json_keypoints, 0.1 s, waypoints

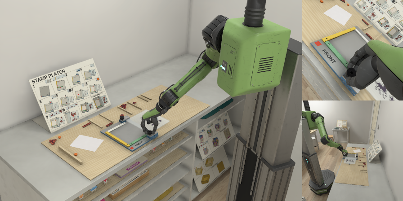R 242 -433 53, 0 10 -99, 73 -68 -7, 18, tips 14 30 124, 24 63 125, 6 62 125, -10 43 56. Base. Camera 803 946 1067, -33 -81 -49, -93 37 2
{"arm": {"points": [241.9, -445.3, 172.5, 228.5, -420.1, 54.4, 256.1, -445.8, 51.8], "thumb": [13.7, 29.7, 123.9], "index": [23.9, 62.7, 125.2], "middle": [6.2, 62.3, 124.7], "ring": [-10.0, 42.8, 55.5]}, "base": [0.0, 0.0, 0.000]}

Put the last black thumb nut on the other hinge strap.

{"arm": {"points": [245.6, -445.9, 172.4, 239.6, -421.5, 54.5, 244.3, -443.7, 51.8], "thumb": [16.3, 43.9, 119.8], "index": [22.6, 56.1, 123.3], "middle": [5.9, 53.4, 121.3], "ring": [-9.9, 42.3, 55.9]}}
